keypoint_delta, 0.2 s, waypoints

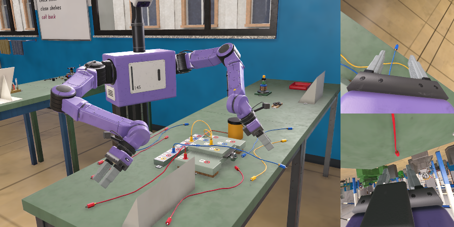R -255 526 983, -61 63 -47, 58 -5 -81, 48. L 386 510 1225, 60 79 -15, -15 -7 -99, 64. Base. Camera 605, -1 29 96, 100 3 0

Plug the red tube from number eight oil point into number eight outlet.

R477533481482463479490469485 L533535488511484490533472486 B500500500
